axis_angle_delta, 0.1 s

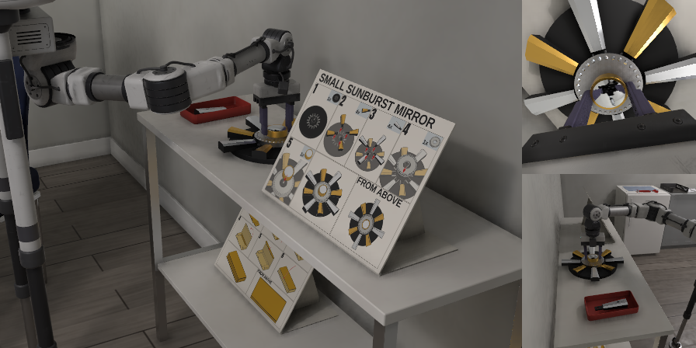R 760 -177 50, 0 0 -100, -100 7 0, 57. Base. Camera -85 -1776 698, 41 82 -39, 89 -45 0

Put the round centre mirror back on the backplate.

position: -0.1 -0.1 -0.2; rotation: 0.00 0.00 -1.00 29.4; gripper: 4.7
base: 0.0 0.0 0.0
